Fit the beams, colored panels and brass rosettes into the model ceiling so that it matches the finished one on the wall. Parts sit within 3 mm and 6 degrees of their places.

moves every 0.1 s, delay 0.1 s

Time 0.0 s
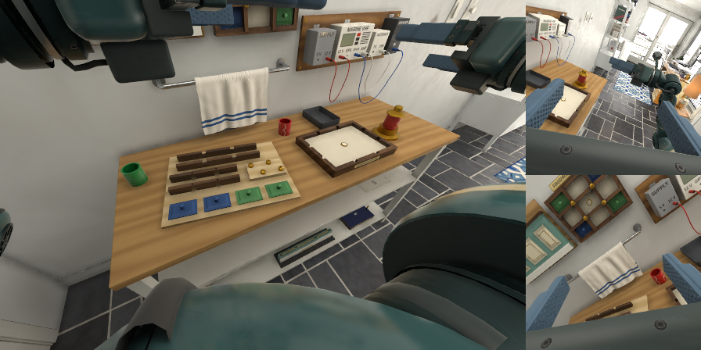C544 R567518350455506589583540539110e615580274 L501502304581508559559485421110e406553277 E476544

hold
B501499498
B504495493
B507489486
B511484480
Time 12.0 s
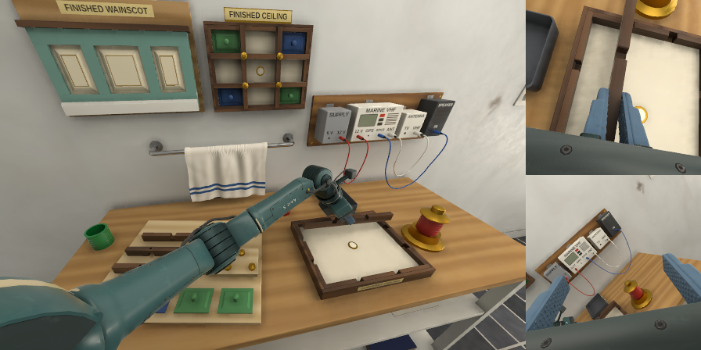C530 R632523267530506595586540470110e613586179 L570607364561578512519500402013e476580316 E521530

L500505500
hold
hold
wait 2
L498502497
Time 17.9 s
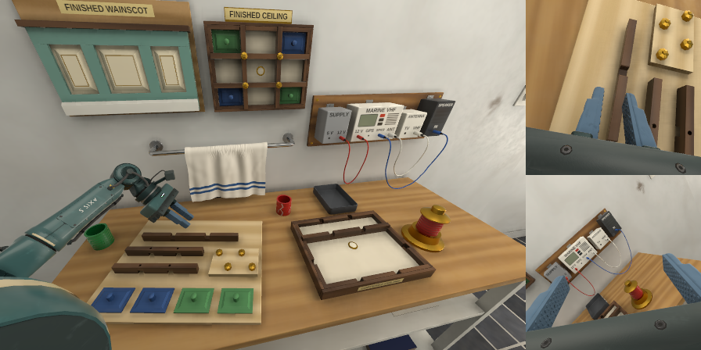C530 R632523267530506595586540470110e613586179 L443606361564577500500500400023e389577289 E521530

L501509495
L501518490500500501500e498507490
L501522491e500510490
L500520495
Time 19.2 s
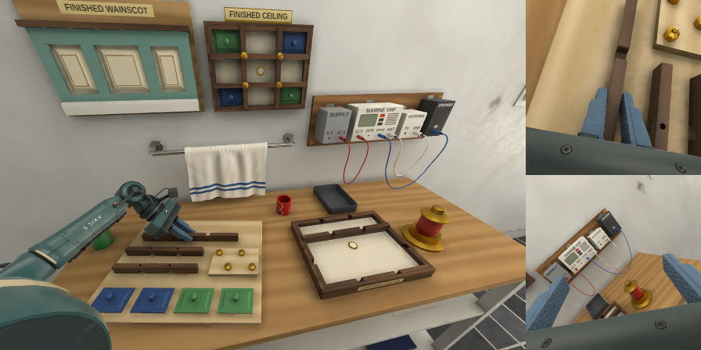C530 R632523267530506595586540470110e613586179 L443619358563577500500500400014e389582285 E521530

hold
hold
L500488500
L503475500
L515468499
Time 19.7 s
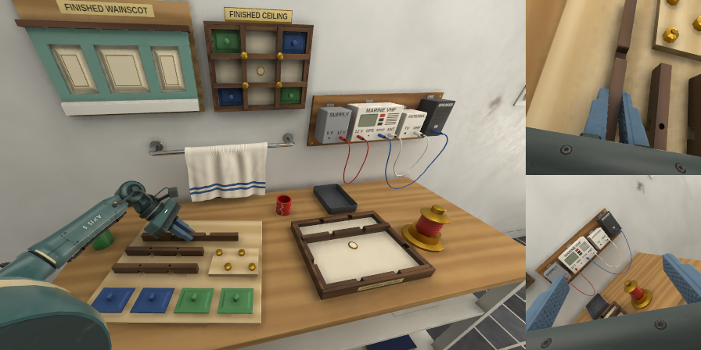C530 R632523267530506595586540470110e613586179 L443617357564577500500500400013e389581285 E521530

L531469496500499500500
L547476494500498500500
L557483493500498500500e517511516
L563489492500498500500e524516520
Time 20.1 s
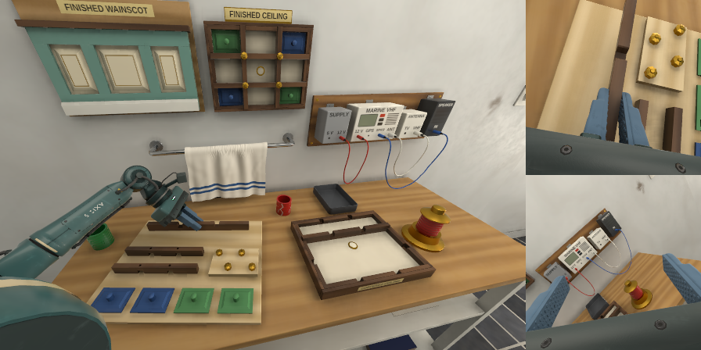C530 R632523267530506595586540470110e613586179 L455605356563578501502500400013e390579289 E521530

L564492492500497500500e528516521
L564494492500497500500e532516522
L564496491500497500500e537516523
L564498491500497500500e541515522
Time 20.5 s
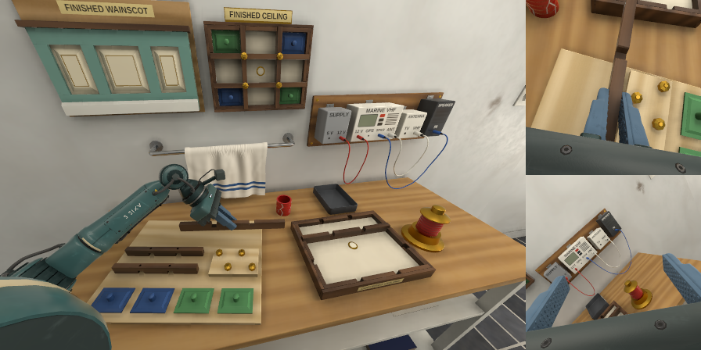C530 R632523267530506595586540470110e613586179 L483601353562578504506500400013e402586299 E521530

L564498492e545513521
L564499492500498500500e547511519
L563501492500497500500e549509516
L563502492500497500500
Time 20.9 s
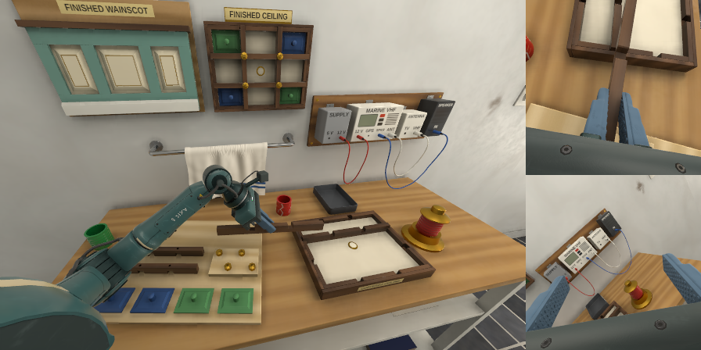C530 R632523267530506595586540470110e613586179 L511601349562579506509500400013e422591308 E521530

L564502491500497500500
L564503492500497500500
L563505492500497500500
L563507492500497500500e554498500
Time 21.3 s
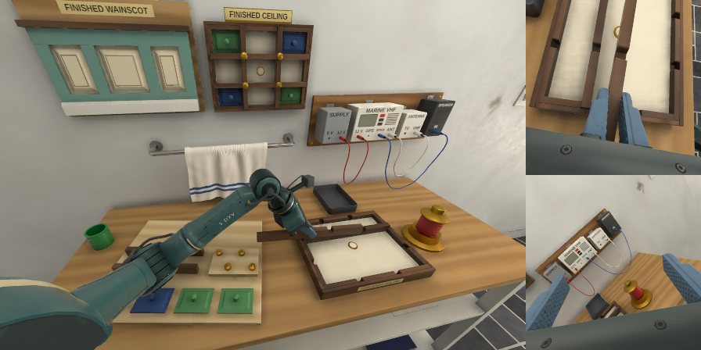C530 R632523267530506595586540470110e613586179 L539602346561579508514500401013e444592314 E521530

L562508492500497500500e554497496
L556510492
L547513494500498500500
L529516497
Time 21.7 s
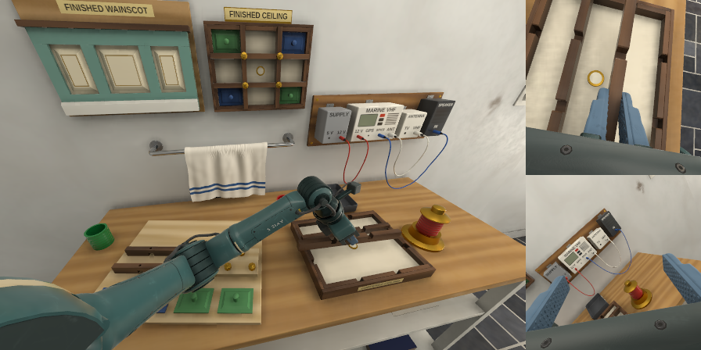C530 R632523267530506595586540470110e613586179 L565605342560579511517500401013e467590313 E521530

L512517499
L502513500
hold
hold
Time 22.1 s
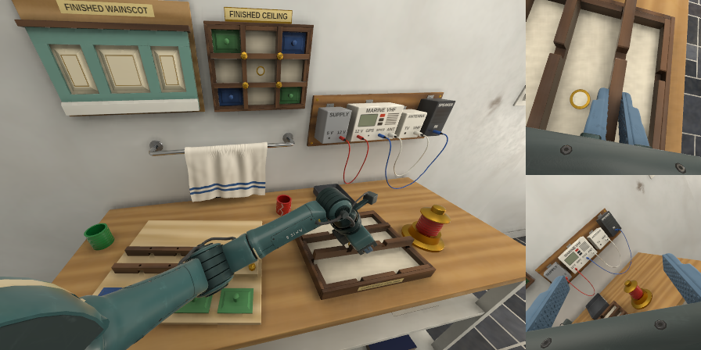C530 R632523267530506595586540470110e613586179 L573611341560579512519500402013e473590311 E521530

hold
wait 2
L499500501
hold
hold
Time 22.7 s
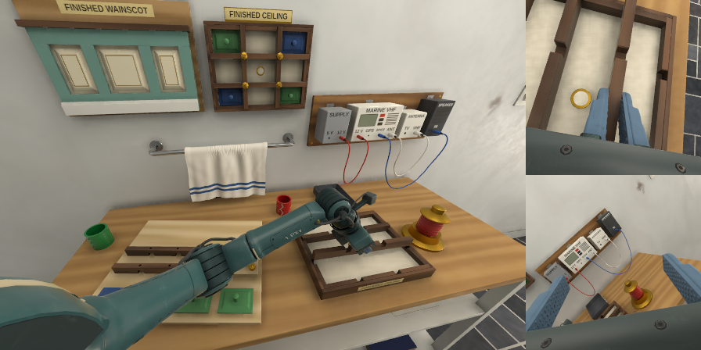C530 R632523267530506595586540470110e613586179 L573611341560579511519500402013e473590311 E521530

hold
L500501499
L500503498500500501500
L500504499
L500503500
L500503500
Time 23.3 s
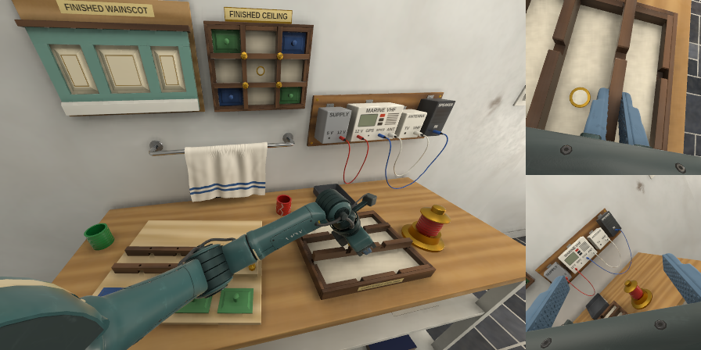C530 R632523267530506595586540470110e613586179 L573612341559580511519500402013e473590311 E521530

L500504500
L501503500
L502501500
L501501500500500499500
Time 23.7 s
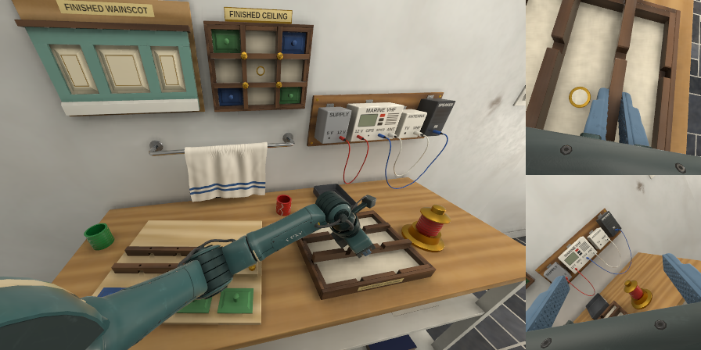C530 R632523267530506595586540470110e613586179 L573614341559580511519500402013e473591310 E521530

L500502500500500498500
L500503500501500497500
L500503500
L500505500500500499500
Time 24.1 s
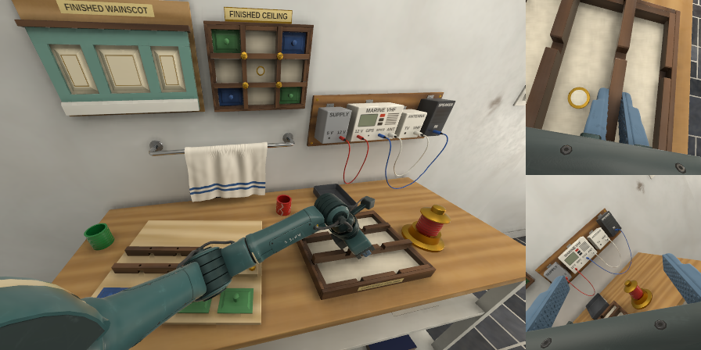C530 R632523267530506595586540470110e613586179 L573614341561578512518500402013e472592310 E521530

L499507500
L500507500
L500505500
L500503500
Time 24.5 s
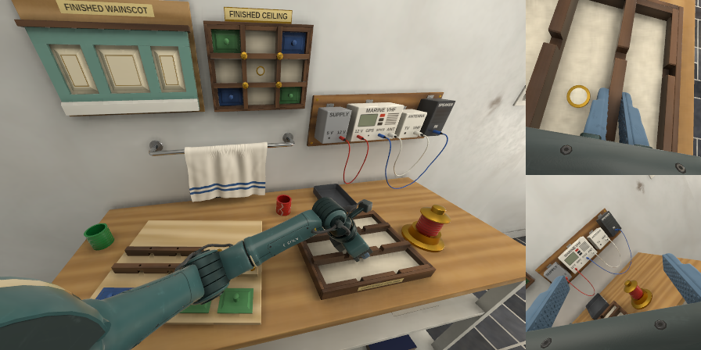C530 R632523267530506595586540470110e613586179 L573617341562578512518500402013e471593309 E521530

hold
hold
L500502500500500501510
hold
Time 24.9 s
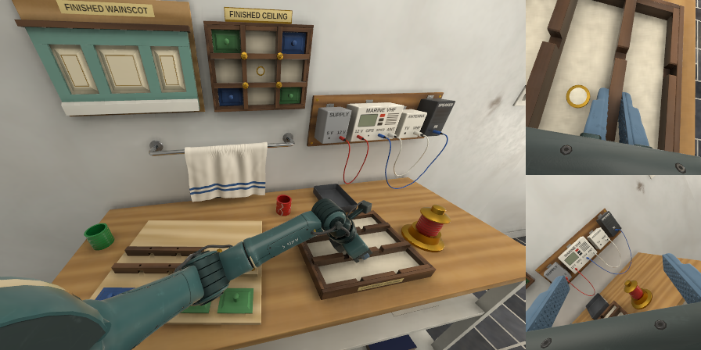C530 R632523267530506595586540470110e613586179 L573617341562577512518500402013e471593309 E521530

hold
hold
L500495500
L500487500
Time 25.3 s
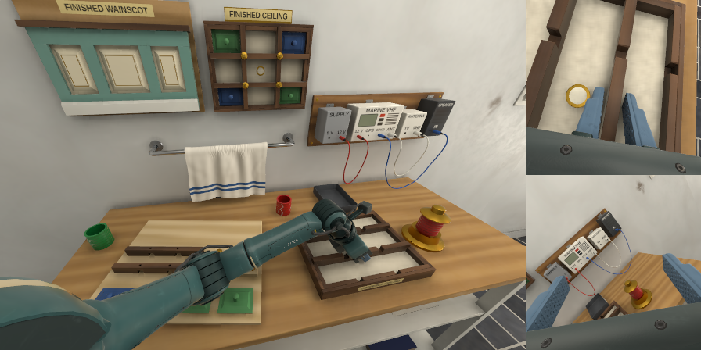C530 R632523267530506595586540470110e613586179 L573618341562578512518500402023e471593309 E521530

L500480500
L500476500
L500478500e504494503
L500482500
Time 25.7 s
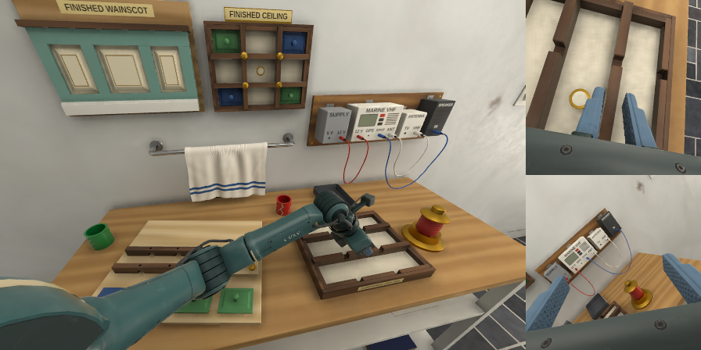C530 R632523267530506595586540470110e613586179 L573610341562578512518500402023e472591311 E521530

L500489500
hold
hold
L500500500
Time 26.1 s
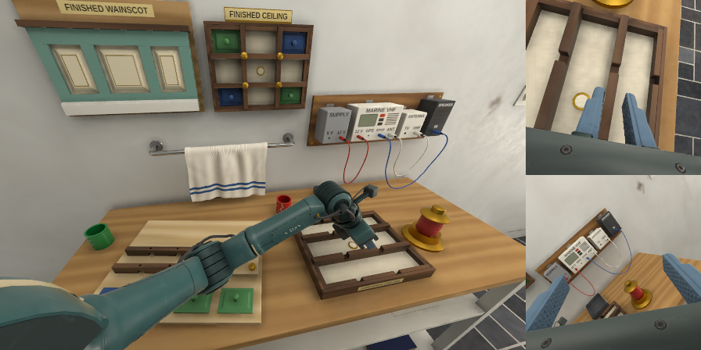C530 R632523267530506595586540470110e613586179 L573605341562578512518500402023e473589312 E521530

hold
B500499501
B500497503
B501493506
B502489509
B502486512
